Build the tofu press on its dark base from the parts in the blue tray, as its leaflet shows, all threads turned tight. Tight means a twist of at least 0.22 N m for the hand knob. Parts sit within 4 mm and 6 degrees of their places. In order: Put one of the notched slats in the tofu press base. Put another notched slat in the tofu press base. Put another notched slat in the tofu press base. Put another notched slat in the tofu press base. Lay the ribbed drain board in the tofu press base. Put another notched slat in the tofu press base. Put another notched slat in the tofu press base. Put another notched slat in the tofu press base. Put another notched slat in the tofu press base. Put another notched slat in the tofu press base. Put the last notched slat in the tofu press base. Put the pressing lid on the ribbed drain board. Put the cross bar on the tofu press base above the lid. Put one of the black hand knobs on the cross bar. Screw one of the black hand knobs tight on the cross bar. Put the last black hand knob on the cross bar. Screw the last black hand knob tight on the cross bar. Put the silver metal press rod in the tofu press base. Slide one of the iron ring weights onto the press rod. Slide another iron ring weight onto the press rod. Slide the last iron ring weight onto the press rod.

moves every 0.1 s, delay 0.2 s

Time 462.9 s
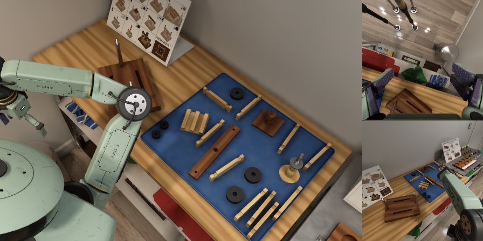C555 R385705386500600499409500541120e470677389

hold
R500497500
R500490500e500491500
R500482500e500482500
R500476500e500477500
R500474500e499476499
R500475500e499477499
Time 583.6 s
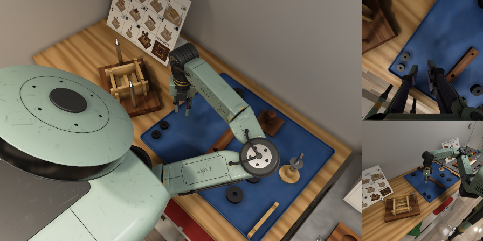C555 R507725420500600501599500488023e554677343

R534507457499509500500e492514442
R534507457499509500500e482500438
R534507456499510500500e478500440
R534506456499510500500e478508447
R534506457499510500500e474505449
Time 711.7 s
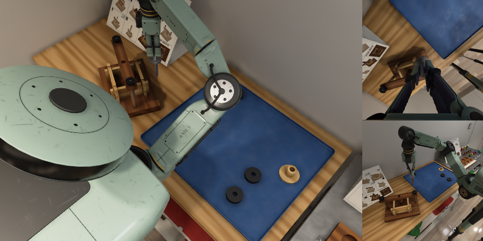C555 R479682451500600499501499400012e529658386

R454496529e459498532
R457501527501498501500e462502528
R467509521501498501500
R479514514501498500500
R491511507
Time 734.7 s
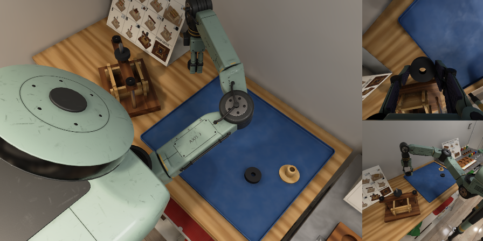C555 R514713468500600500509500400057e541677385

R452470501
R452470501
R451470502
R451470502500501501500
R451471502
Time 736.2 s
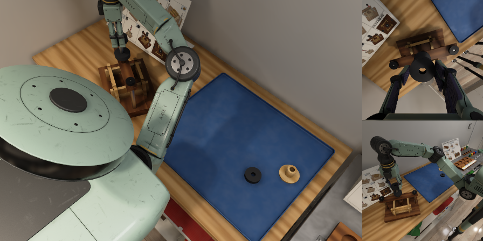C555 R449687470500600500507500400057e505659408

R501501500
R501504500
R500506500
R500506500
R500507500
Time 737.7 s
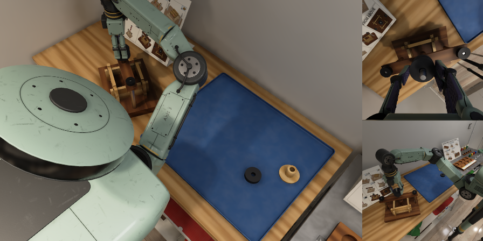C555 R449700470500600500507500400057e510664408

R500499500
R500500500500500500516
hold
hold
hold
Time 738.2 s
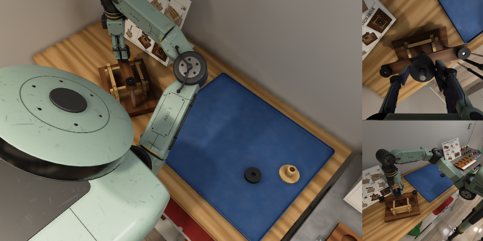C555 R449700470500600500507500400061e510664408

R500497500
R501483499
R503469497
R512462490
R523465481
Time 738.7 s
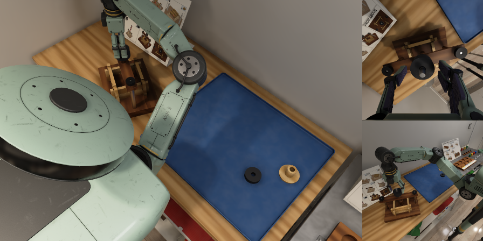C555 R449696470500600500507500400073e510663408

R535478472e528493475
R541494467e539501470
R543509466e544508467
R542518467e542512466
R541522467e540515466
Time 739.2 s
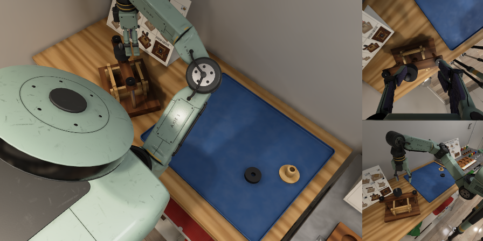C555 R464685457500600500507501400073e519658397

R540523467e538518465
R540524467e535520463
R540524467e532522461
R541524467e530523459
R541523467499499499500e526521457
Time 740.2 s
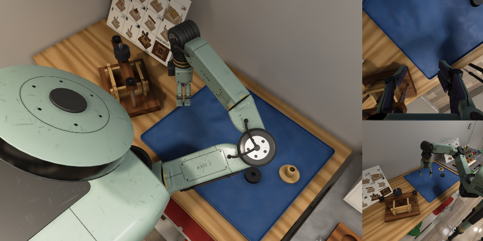C555 R507708423500600501508501400073e552675353

R540523467e499509445
R540523467e493504446
R540522468e491506449
R541522467500499500500e491513453
R539522467e488510457
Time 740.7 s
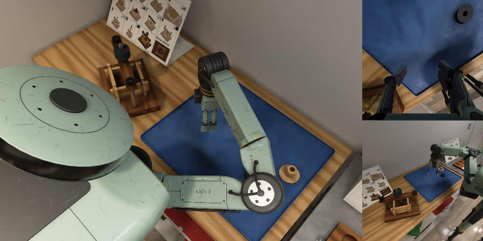C555 R528720406500600500508500400073e553679324

R540523467e485506459
R541522467e486510464
R540521468e488516469
R540522467e489519473
R539522468499500499500
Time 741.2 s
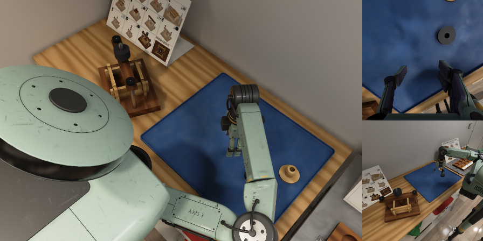C555 R547730391499600501509501400073e547685301

R536522471
R529522477
R521519484
R510511492
hold
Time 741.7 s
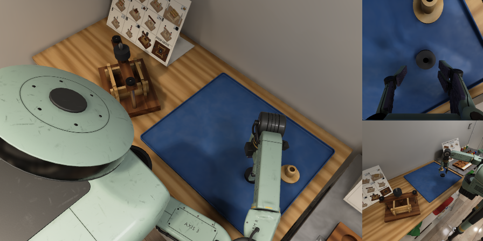C555 R567743374499600500509500400073e541694289

R500500500
hold
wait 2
R500505500
R499511500
R499516500
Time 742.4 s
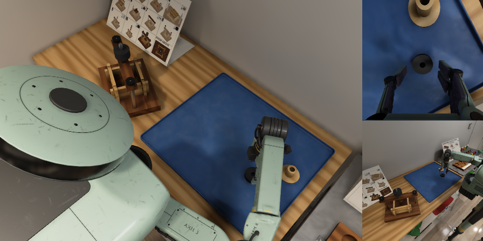C555 R568745373500600500509500400073e541696287

R500518500
R500516500
R500512500
hold
hold
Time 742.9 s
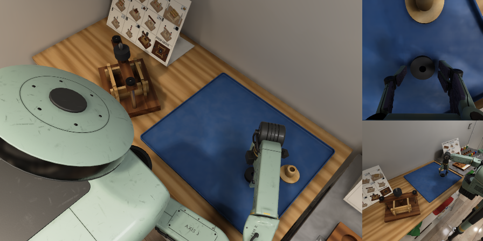C555 R568753373500600500509500400073e541699287

R500500500
hold
R500500500500499500470
hold
hold
hold
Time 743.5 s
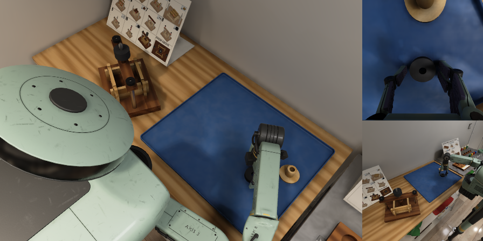C555 R568754373500600500510500401071e541700287

hold
hold
hold
hold
R500498501
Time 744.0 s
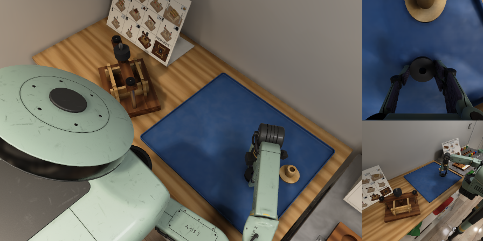C555 R568754373500600500510500401056e541700287

R497486503
R492472507
R480466516
R469468524e509484517
R463473530e511483521
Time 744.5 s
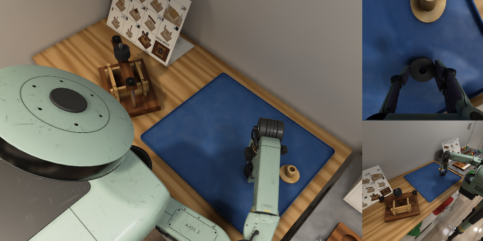C555 R566747375500600500510500400056e541697288

R461475532500501501500e512481526
R460476533
R461476533
R461476532
R461476532
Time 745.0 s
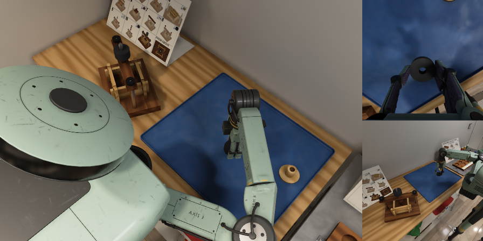C555 R547733391500600499509499400056e546687300

R460476532
R461476532
R460476533e502478542
R461476533501501500500e504488546
R461476533e504494550
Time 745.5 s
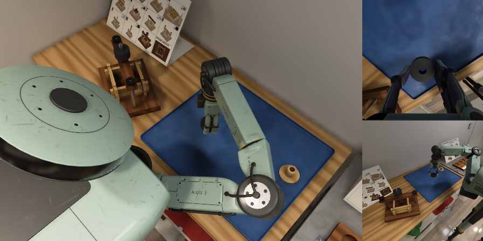C555 R526721407500600499509499400056e549674319

R462476532e498488548
R461476532e495488550
R461476531e493492551
R460476532e489491552
R462477532e487495552
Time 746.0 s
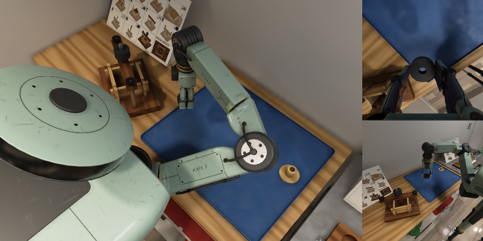C555 R505708424500600500508500400056e549667344

R460475532e482493551
R460476533e477490547
R461476532e475494548
R461476532e472495547
R461477532e468491540
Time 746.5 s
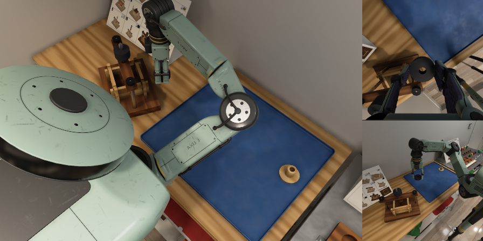C555 R487698439500600499508499400056e541662371

R461477532501501500500
R460476532e461492537
R460480533e459500540
R461489532e460502535
R462497531e460501529
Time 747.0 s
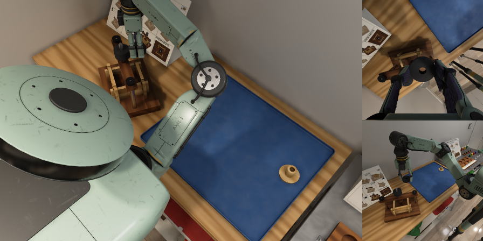C555 R464684458500600499508499400056e522658394

R471507524
R481514516
R492511508
R498504503
hold
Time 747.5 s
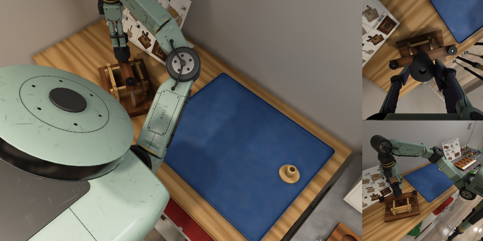C555 R449685470501600499507499400056e505660408

hold
R501502499
R500504499500500501500
R500506499
R501506500
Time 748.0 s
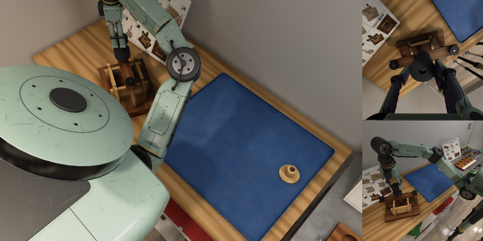C555 R449687470500600500508500400056e505660409

R501507500
R500508500
R499512500
R499515500
R500512500
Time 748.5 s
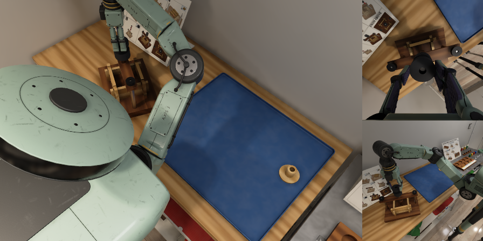C555 R449692470500600500507500400056e508662409

R501507500
hold
hold
hold
R500500500500500500524
hold
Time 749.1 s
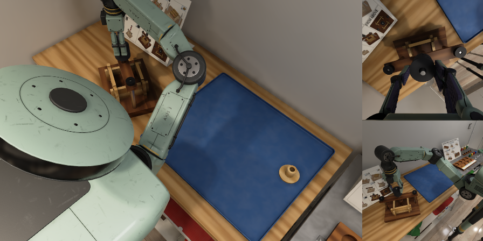C555 R449696470499600500507500400056e509664409

hold
hold
hold
hold
R500496500
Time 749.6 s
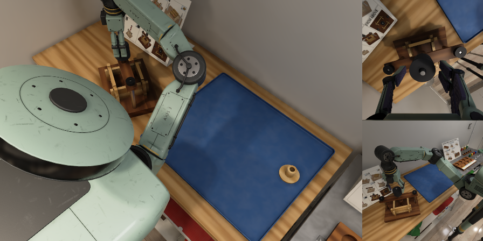C555 R449696470499600500507500400080e509664409

R500487500
R500479495
R501475487
R504477475
R506480462
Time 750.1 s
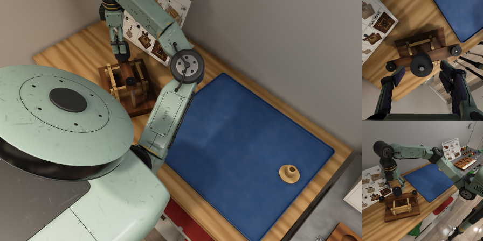C555 R449690469499600500507500400080e508662408

R507484453e523491476
R508486450e524493475
R508487451e522494475
R508488452e520493475
R506489458e516495479
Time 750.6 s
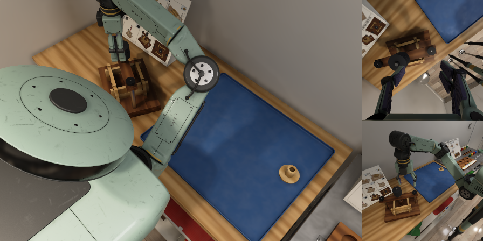C555 R452681448499600501507501400080e517656398

R505492467
R503495479
R502498490
hold
hold
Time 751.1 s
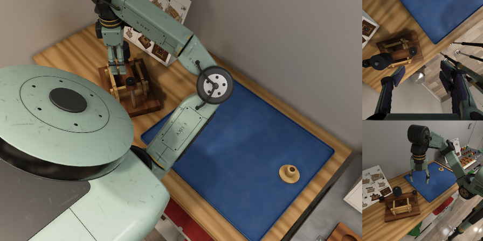C555 R455676431499600501507501400080e525654387

hold
hold
hold
hold
hold
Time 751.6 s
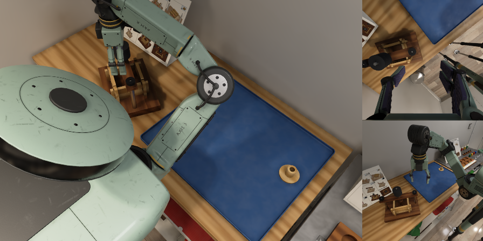C555 R455676431499600500508500400080e525654387

hold
hold
hold
hold
hold
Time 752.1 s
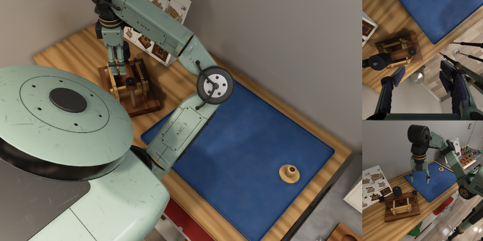C555 R455676431499600500508500400080e525654387

done
